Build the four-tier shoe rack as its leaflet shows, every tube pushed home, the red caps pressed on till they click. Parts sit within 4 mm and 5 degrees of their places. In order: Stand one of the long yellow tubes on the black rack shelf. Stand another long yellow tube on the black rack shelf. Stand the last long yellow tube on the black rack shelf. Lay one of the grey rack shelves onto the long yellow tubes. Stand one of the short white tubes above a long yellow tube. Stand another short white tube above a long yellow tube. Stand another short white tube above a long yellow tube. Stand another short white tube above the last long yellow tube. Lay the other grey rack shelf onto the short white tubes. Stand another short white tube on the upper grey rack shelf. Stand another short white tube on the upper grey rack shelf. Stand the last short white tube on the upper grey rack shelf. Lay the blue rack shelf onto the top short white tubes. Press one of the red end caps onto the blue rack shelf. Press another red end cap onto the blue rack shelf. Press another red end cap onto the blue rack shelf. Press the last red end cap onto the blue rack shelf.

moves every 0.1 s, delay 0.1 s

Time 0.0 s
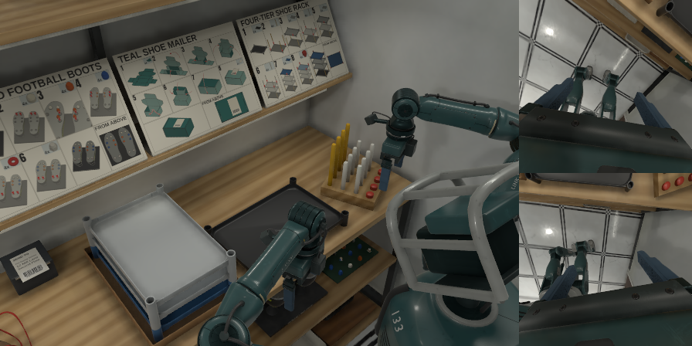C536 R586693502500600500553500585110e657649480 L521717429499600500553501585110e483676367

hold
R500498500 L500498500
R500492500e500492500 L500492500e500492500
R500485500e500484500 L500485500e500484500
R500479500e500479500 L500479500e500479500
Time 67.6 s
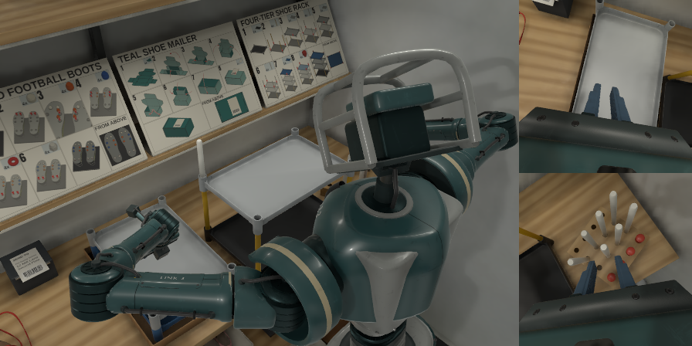C536 R592738585481585550594500535034e651661508 L424731473465584542577500563018e430657382

hold
hold
R500500501
R499506505
R496518511
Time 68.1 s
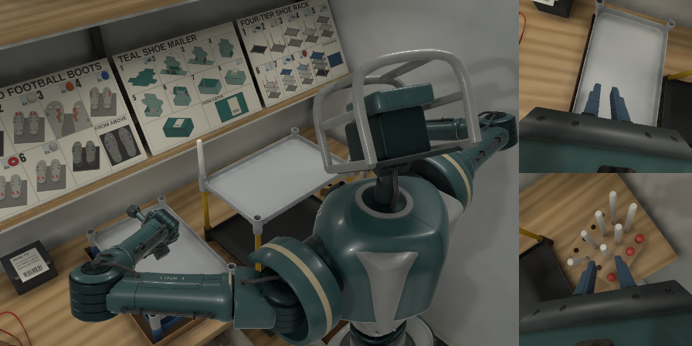C536 R592739586481584550594500535034e650661509 L424731473465584542577500563018e430657382

R495528516
R494532519
R494529517
R495523513e482510514
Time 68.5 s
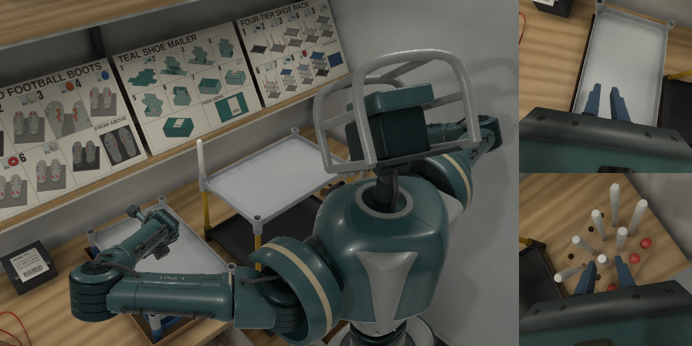C536 R590752593481585550594500535034e642668516 L424731473465584542577500563018e430657382

R497515508e488506508
R498506505500500500500
hold
hold
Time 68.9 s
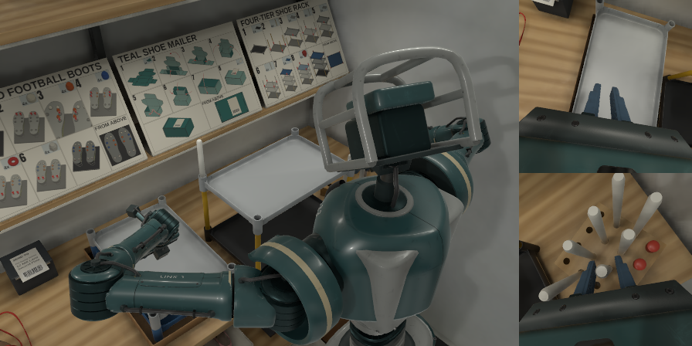C536 R589756596482585550594500535034e639670518 L424731473465584542577500563018e430657382

R500499499500500500466
hold
hold
hold
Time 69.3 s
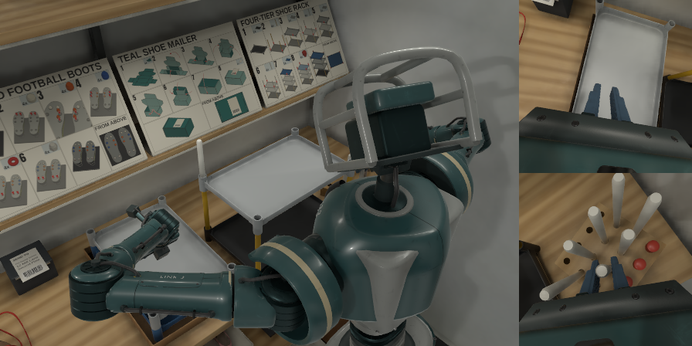C536 R589756595482585550594500535016e639670518 L424731473465584542577500563018e430657382

hold
hold
R500492501
R500478501
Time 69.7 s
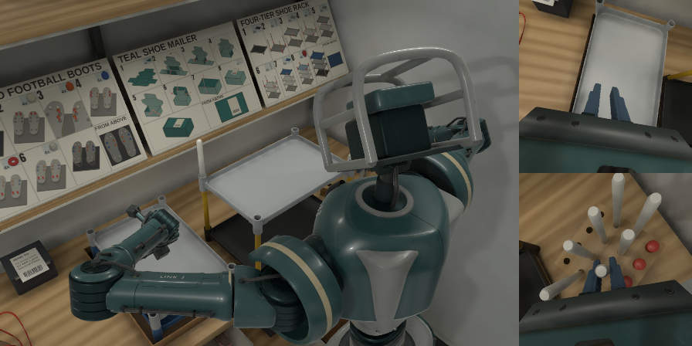C536 R589755596481585550594500535015e640670518 L424731473465584542577500563018e430657382

R500464500
R500454500
R500450500
R500449500
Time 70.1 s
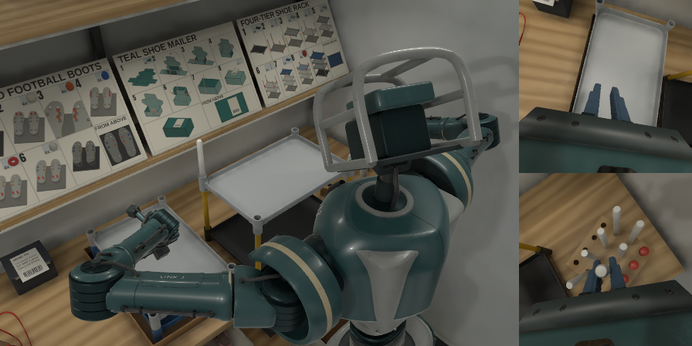C536 R589736596482585550594500535015e645664514 L424731473465584542577500563018e430657382

R500448500
R500449500
R498449500
R498449500
